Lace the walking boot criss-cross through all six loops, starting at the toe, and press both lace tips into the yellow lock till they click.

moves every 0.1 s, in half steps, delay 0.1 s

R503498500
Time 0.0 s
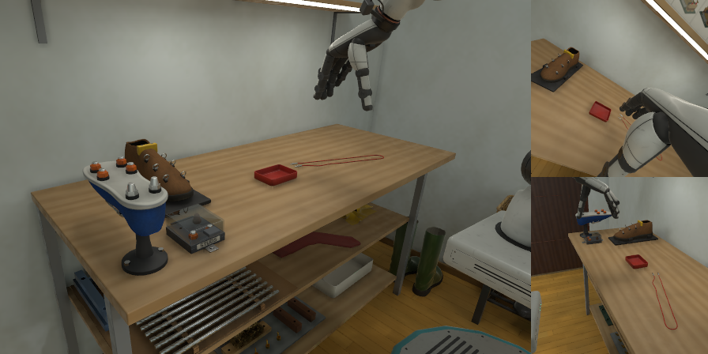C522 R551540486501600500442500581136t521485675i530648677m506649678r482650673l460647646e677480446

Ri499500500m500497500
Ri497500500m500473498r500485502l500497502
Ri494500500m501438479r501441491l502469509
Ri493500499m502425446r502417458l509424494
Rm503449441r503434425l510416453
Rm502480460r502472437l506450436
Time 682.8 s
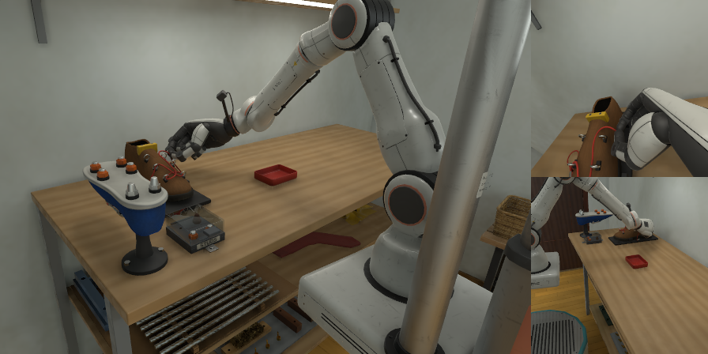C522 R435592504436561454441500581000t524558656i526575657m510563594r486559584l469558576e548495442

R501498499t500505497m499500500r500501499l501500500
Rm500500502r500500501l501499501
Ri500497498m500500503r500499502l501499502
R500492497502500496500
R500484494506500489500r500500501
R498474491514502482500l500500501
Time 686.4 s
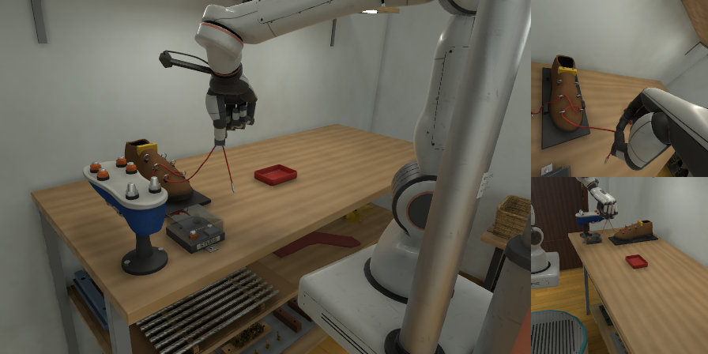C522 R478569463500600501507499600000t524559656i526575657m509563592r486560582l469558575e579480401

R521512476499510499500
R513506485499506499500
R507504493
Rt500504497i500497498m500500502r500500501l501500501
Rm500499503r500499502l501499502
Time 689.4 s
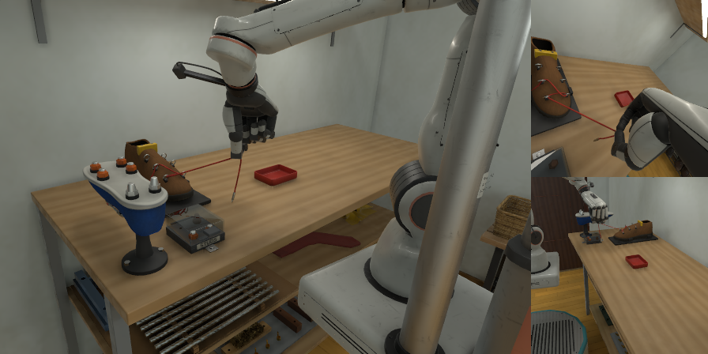C522 R490573455499600500522500598000t524558656i526575657m509562596r486558585l469557577e587480400

R520504490499504499500
R522502491499504499500
R523504490499504499500
R523504490
R523502490500504500500i501496498l501500500
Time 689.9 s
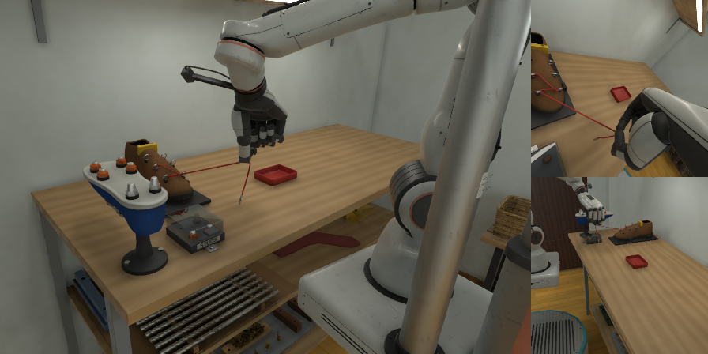C522 R495574452500600500525500597000t524559655i526575657m509562596r486558585l469557577e590481399

R523502490t500505498m500500499
R522502491499504499500i501495498r500501499l501501499
R517502492t500506498m500501497r500501498l500501498
R514500495t500506497r500501497l500501498
Rm500501498l500501498
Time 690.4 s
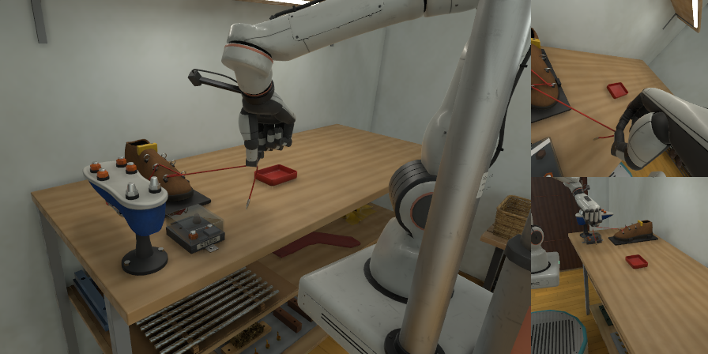C522 R499575450500600500528500596000t525559656i527575658m509563594r486559584l469558576e593481399

R507498499m500500498
Rr499501499
hold
hold
hold
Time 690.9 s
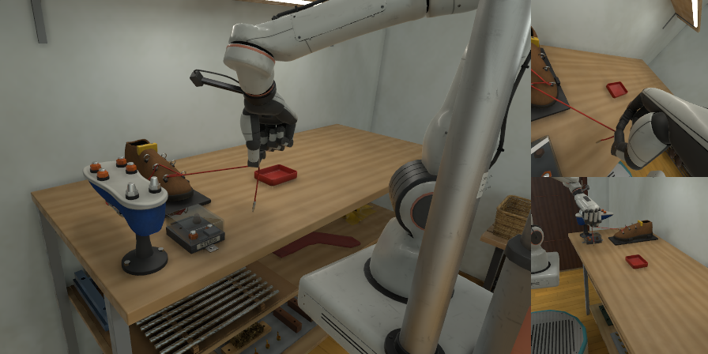C522 R500575450500600500528500596000t525559656i527575658m509563591r485560582l469559574e593481399

hold
hold
hold
hold
hold
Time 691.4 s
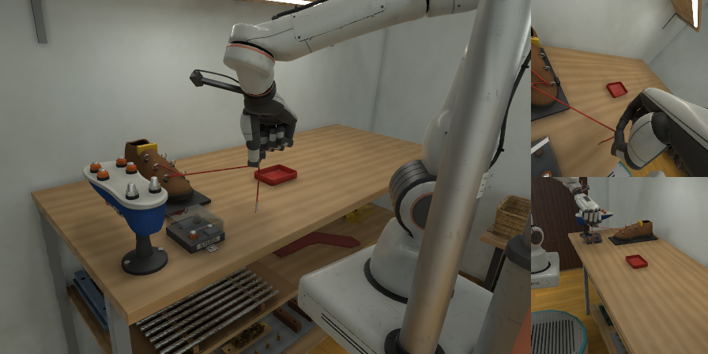C522 R500575450501600500528500596000t525559656i527575658m509563591r485560582l469559574e593481399

hold
hold
hold
hold
hold
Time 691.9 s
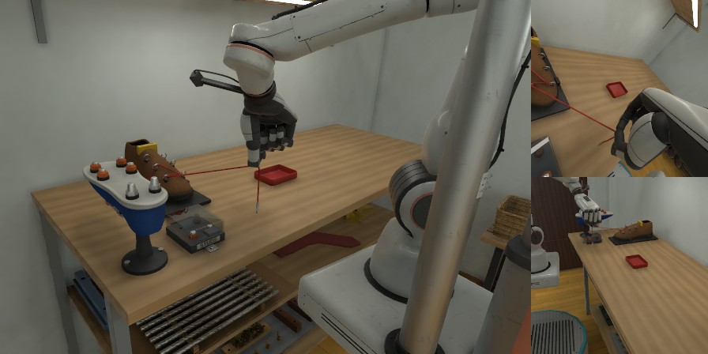C522 R500575450501600500528500596000t525559656i527575658m509563591r485560582l469559574e593481399

hold
hold
hold
R506502500500502500500
R504508502500504500500
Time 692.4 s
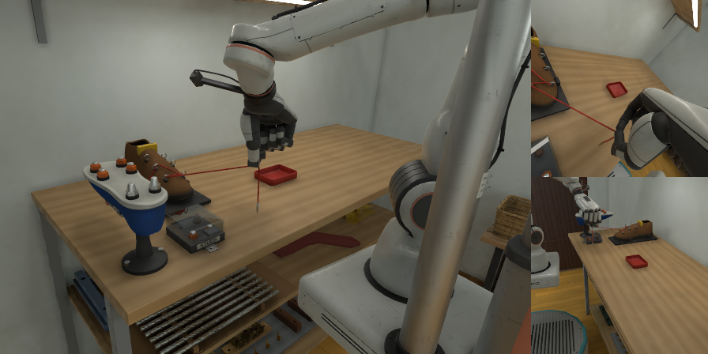C522 R500575450500600500528500596000t525559656i527575658m509563591r485560582l469559574e593481399

R506516503500506500500
R507520505501508501500
R507524507501510501500
R504528510500512500500t500505497
R499528511500512500500t500504498i500496498m500500502r500499501l501499501
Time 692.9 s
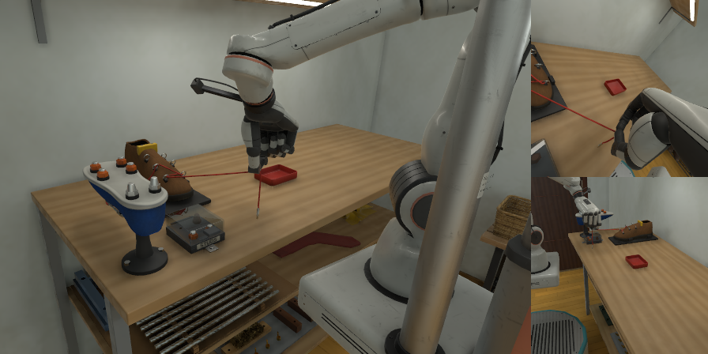C522 R501581451500600500535500594000t525559656i527575658m509563591r485560582l469559574e589481399

R495526513501512499500m500499503r500499502l501499502
R491526517501512499500m500499504r500499503l501499502
R488528519501514501500l501499502
R486528521501514501500
R486528521500514500500i501496498
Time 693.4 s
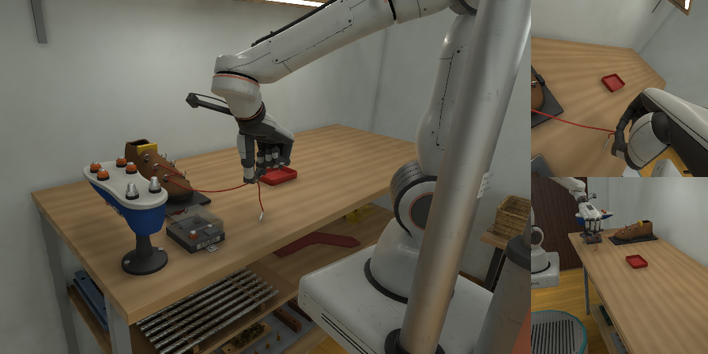C522 R498589455500600501547499588000t524559656i526575658m509562595r486559585l470557577e577480402

R483528523500514500500t500505497
R485528525501514501500i501495497m500501499r500500499l500501499
R485528525501512501500m500501498r500501498l500501498
R485530522500510500500m500501497r500501497l500501498
R483528523500510500500l501501498
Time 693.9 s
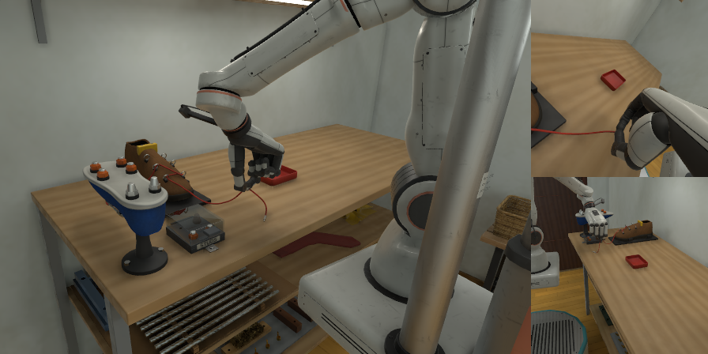C522 R494597462501600501558499582000t524559656i526575657m509563594r486559584l469558576e563481406

R485528525500510503500
R485526522500510503500m500500499r500501499
R486526521501508501500
R486526521501506501500
R488526522501506501500
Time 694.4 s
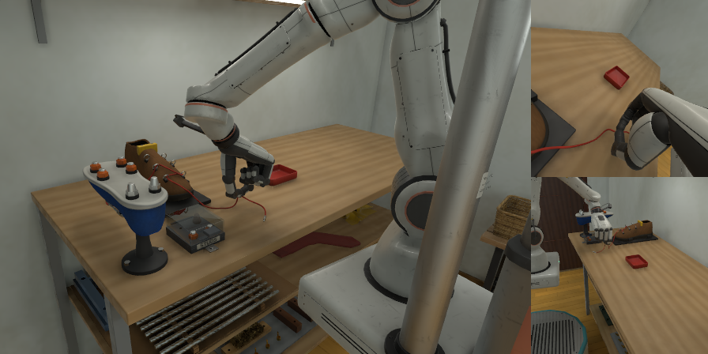C522 R489605468500600500565499576000t524559656i526575657m509563592r486560582l470559574e552484410

R488524522500506500500
R488520519500504500500
R489518515
R492514512
R495508510t500504498i500496498m500500502r500499501l500499501
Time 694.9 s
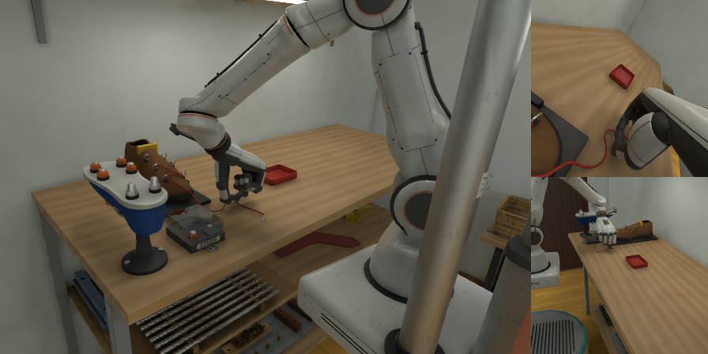C522 R486612473501600500568499574000t524559656i526575657m509563592r486560582l470559574e545487414

R498504507m500499503r500499502l500499502
Rm500499503r500499503
R501500501i501496498m500500503l501499502
hold
hold
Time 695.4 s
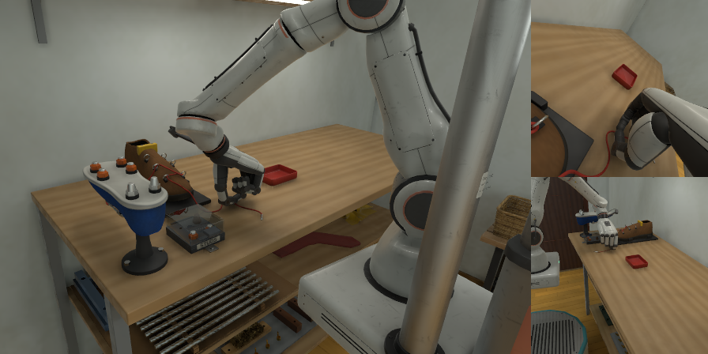C522 R485613474500600500567499574000t524559656i526575657m509562595r486559585l469557577e544488415

hold
hold
Rr500500501
hold
hold
hold
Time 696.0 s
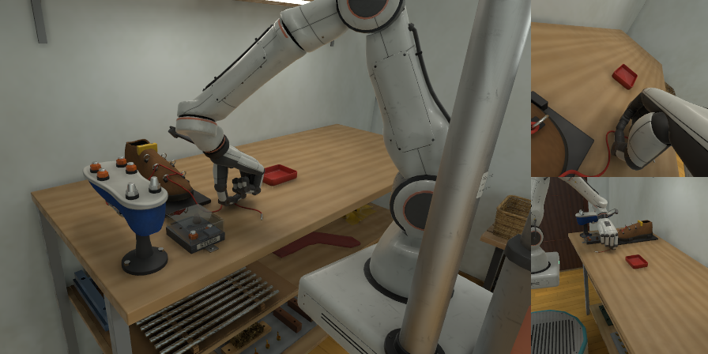C522 R485613474500600501567499574000t525559656i527575658m509563596r486559586l470557578e544488415

hold
hold
hold
hold
hold
hold
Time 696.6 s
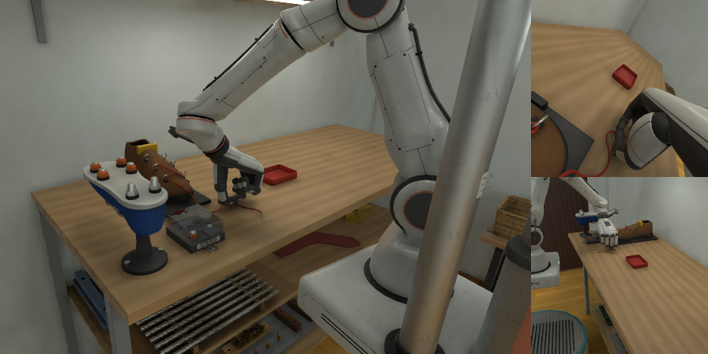C522 R485613474500600500567499574000t525559656i527575658m509563596r486559586l470557578e544488415

hold
hold
hold
hold
hold
hold
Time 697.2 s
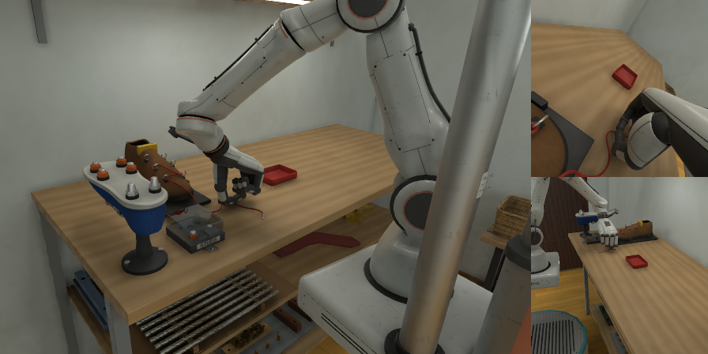C522 R485613474500600500567499574000t525559656i527575658m509563596r486559586l470557578e544488415

Rt500503498i500497498m500500501l500500501
Rt500498499i500502499m500500503r500499503l500500502
Rt500492499i499507499m499499507r500497505l501498504
Rt500490500i499509499m499500508r500497505l501498504
Rt500493500i499506500m500499505r500500503l501499504
Rm500500502r500501502
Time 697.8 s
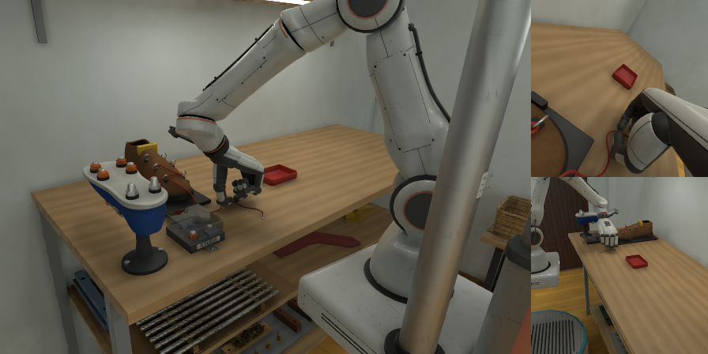C522 R485613474500600501567499574001t524550655i526583656m509562604r486556591l470555582e544488415

Rm500500501r500501502l500501502
hold
R503494500
R503488500
R501480499t500499500i500501500
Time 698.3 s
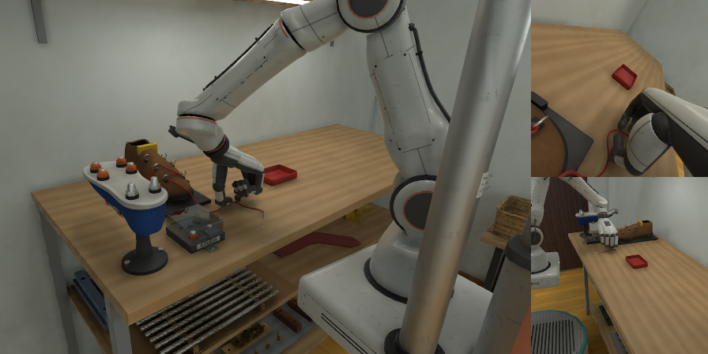C522 R485612474500600500567499574002t524549655i525584656m509562605r486557594l470556585e545487414

R503470497500496500500
R506466497500484500500
R510468493500468500500
R515476489500452500500
R519480488500440500500
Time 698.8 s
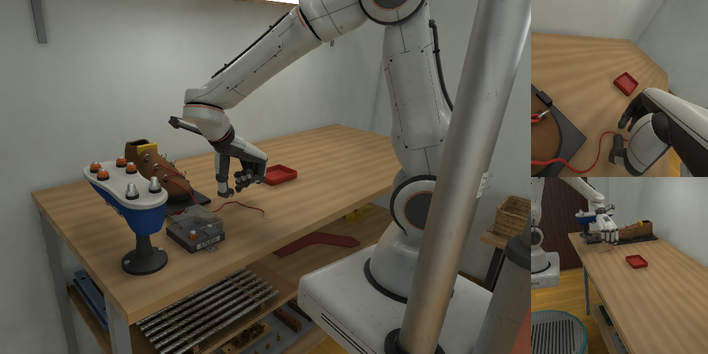C522 R486604473501600500548499588004t524548655i526585656m509562606r486557594l470556585e556483410

R520484487501432501500
R520484487501428501500
R519484485500426500500
R519484485500428500500
R520486487500432500500
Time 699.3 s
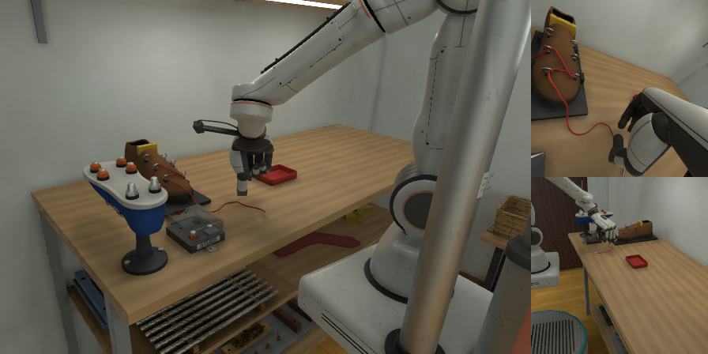C522 R491601469501600500483500598004t524548655i526585657m509562606r486557594l470556585e580480400

R519488488499442501500
R513492491497448500500
R513494494496456496500
R514498495493462490500
R514502495492466488500
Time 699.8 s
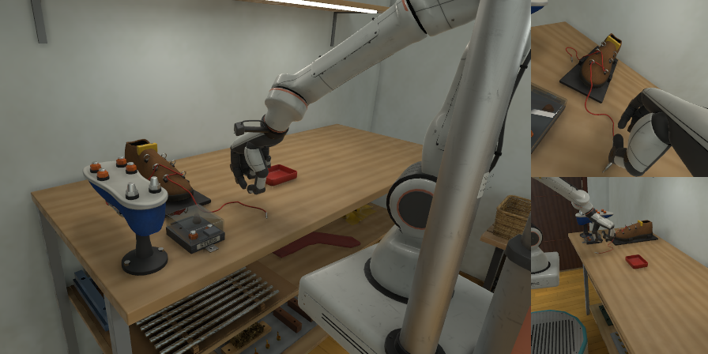C522 R495599466507600498439505579004t524548655i526585657m509562606r486557594l470556585e590481393

R512504495492468488500
R516506494489468488500
R517508495488468489500
R519508494489468494500
R519508494490466501500
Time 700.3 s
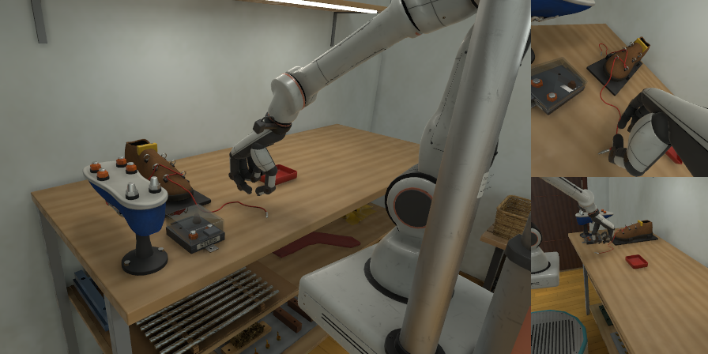C522 R500601464518598494419518556004t524548655i526585657m509562606r486557594l470556585e587481394

R520506492491466505500
R520506492494468508500
R523508493498468513500
R524508491502470517500
R523508493503470519500
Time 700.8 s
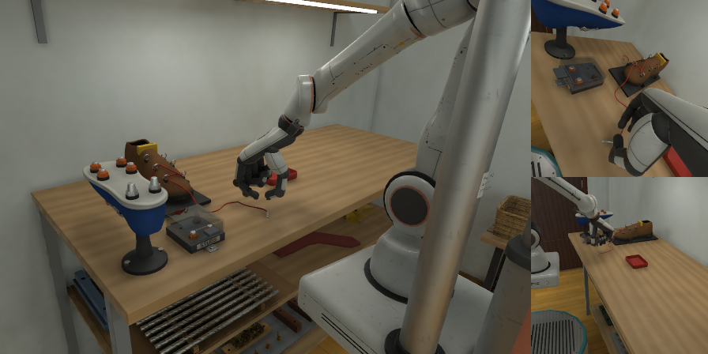C522 R505603462510599496405511528004t524548655i526585657m509562606r486557594l470556585e586481391

R520512492505468517500
R513514496504470513500
R509514498502474509500
R503508500500482503500
R503504500500492500500
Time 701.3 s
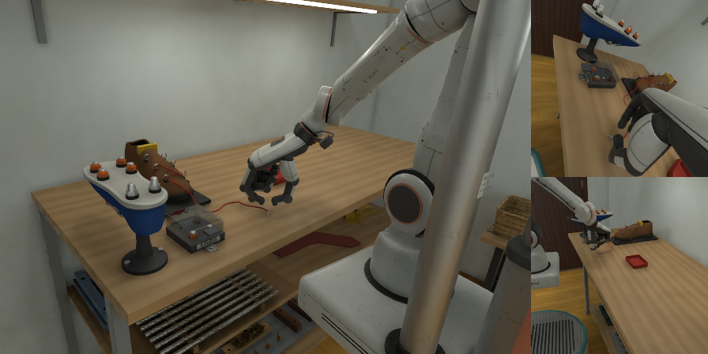C522 R508606461500600500400500503004t524548655i526585657m509562606r486557594l470556585e583481393

hold
hold
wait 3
R500500500
hold
hold
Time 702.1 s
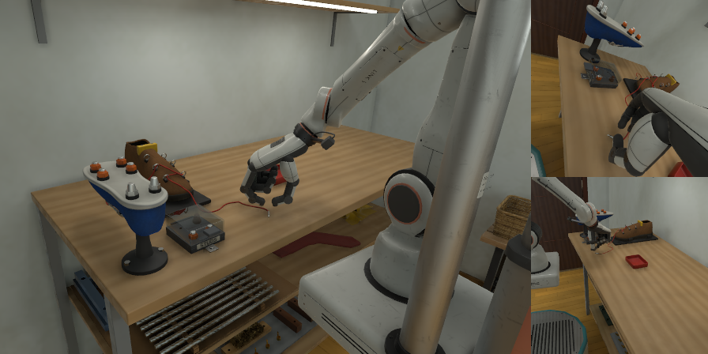C522 R508606461500600500400500502004t524548655i526585657m509562606r486557594l470556585e583480393

hold
hold
hold
hold
hold
hold
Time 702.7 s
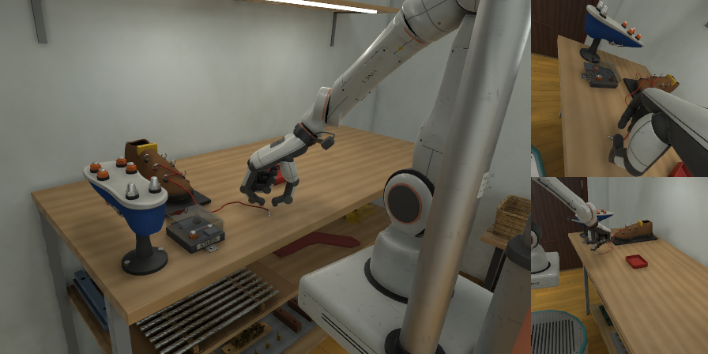C522 R508606461500600500400500502004t524548655i526585657m509562606r486557594l470556585e583480393

hold
hold
hold
hold
hold
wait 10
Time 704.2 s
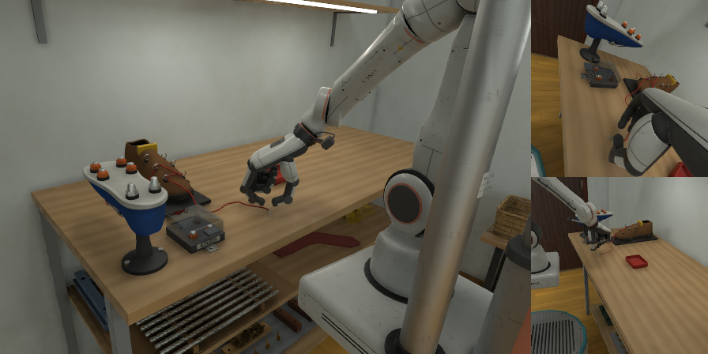C522 R508606461500600500400500502004t524548655i526585657m509562606r486557594l470556585e583480393

hold
hold
hold
hold
hold
hold
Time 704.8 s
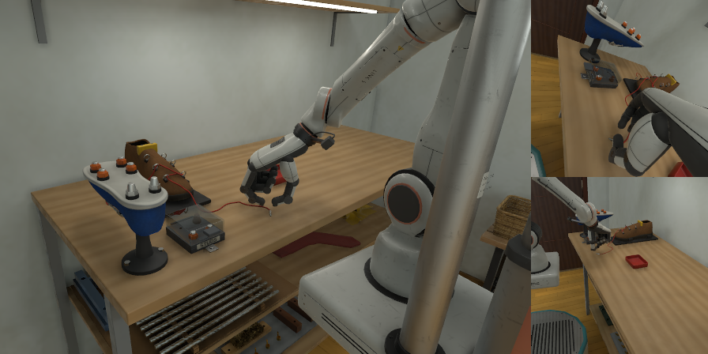C522 R508606461500600500400500502004t524548655i526585657m509562606r486557594l470556585e583480393

hold
hold
hold
hold
hold
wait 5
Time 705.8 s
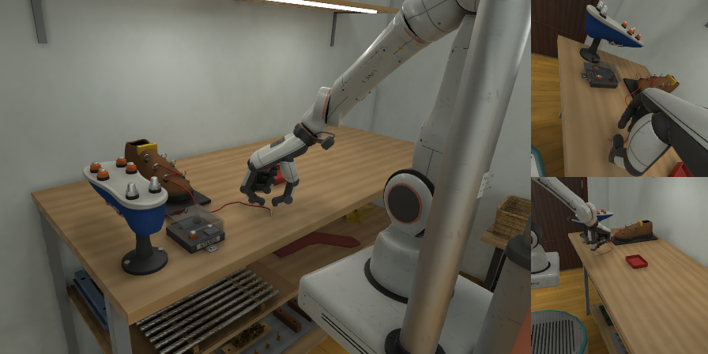C522 R508606461500600500400500502004t524548655i526585657m509562606r486557594l470556585e583480393

hold
hold
hold
hold
hold
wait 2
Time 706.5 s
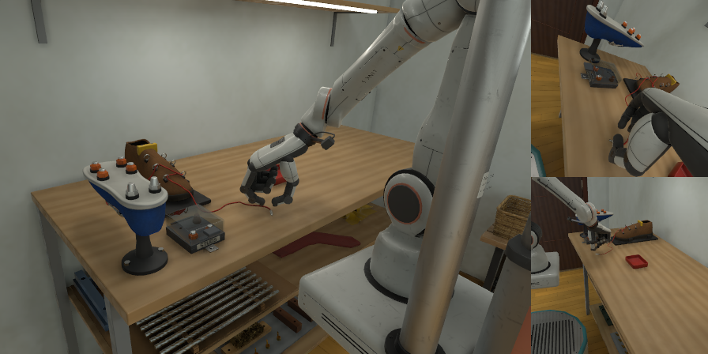C522 R508606461500600500400500502004t524548655i526585657m509562606r486557594l470556585e583480393

hold
hold
hold
hold
hold
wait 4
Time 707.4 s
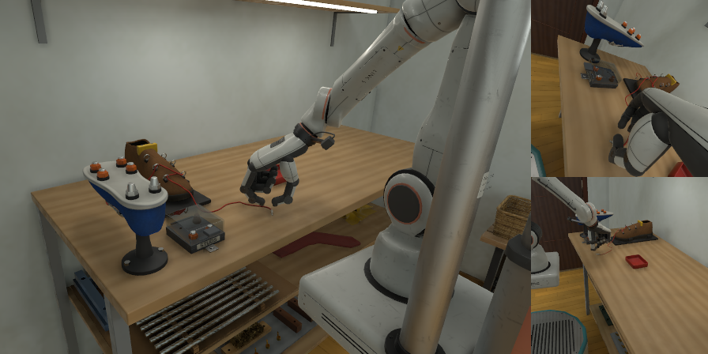C522 R508606461500600500400500502004t524548655i526585657m509562606r486557594l470556585e583480393

hold
hold
hold
hold
hold
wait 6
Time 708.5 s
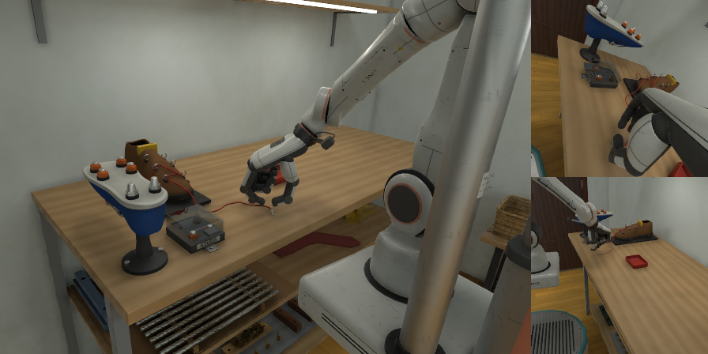C522 R508606461500600500400500502004t524548655i526585657m509562606r486557594l470556585e583480393

hold
hold
hold
hold
hold
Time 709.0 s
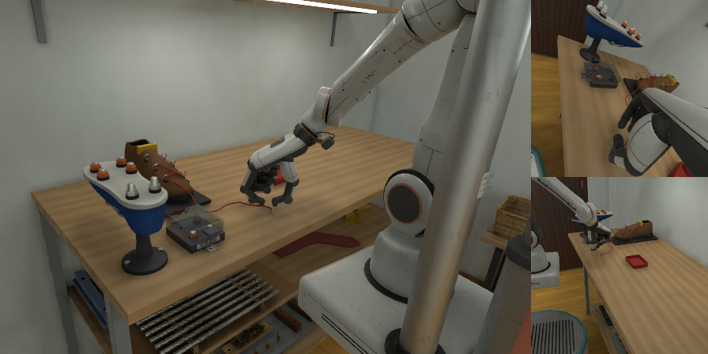C522 R508606461500600500400500502004t524548655i526585657m509562606r486557594l470556585e583480393

hold
hold
hold
hold
R504500504500498500500
R508502512500494500500
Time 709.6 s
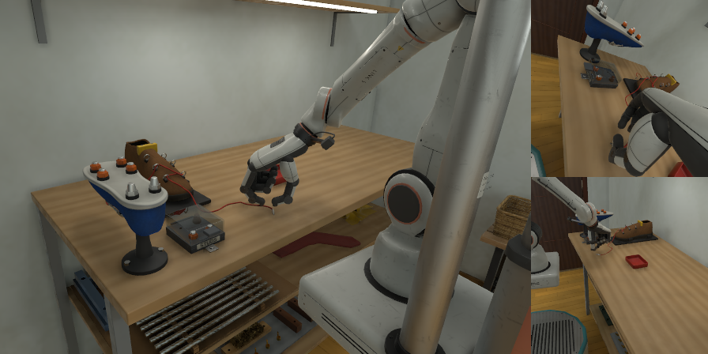C522 R508606461500600500400500502004t524548655i526585657m509562606r486557594l470556585e583480393

R513504518500492500500
R519506524500490500500
R519506526500488500500
R517506525500488497500
R515504519500492497500
